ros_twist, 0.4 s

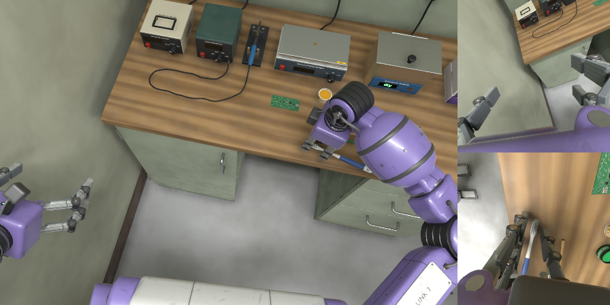R 667 -147 385, 4 4 -100, 97 -25 3, 30. L 372 390 605, 76 4 -65, -11 -98 -19, 128. Camera 248 15 1244, 37 8 -93, 22 -98 0

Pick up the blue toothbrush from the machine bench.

right_twist: {linear: {x: 0.000, y: 0.000, z: 0.000}, angular: {x: 0.00, y: -0.01, z: -0.01}}
right_gripper: {position: 0.000}
left_twist: {linear: {x: 0.000, y: 0.000, z: 0.000}, angular: {x: 0.00, y: 0.00, z: 0.00}}
left_gripper: {position: 0.128}
